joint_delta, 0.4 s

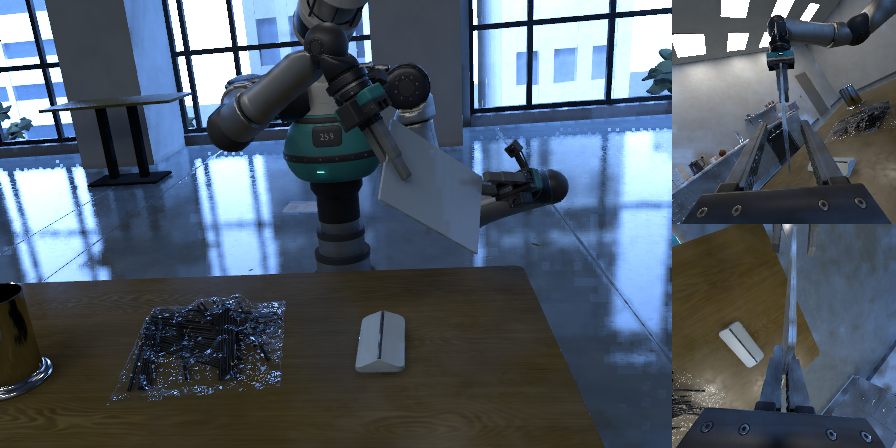R joints 83 -3 -54 72 -109 93 -77, 463 165 277, 17 45 -88, 54 70 47, 4. L joints 3 8 56 107 -69 94 -92, 345 295 222, 67 -69 26, -54 -70 -47, 48. Torso joints 169. Camera 1384 190 514, -94 -14 -32, -11 99 -9

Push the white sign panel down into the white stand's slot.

R509509477506483501456496 L435562553422589544456500
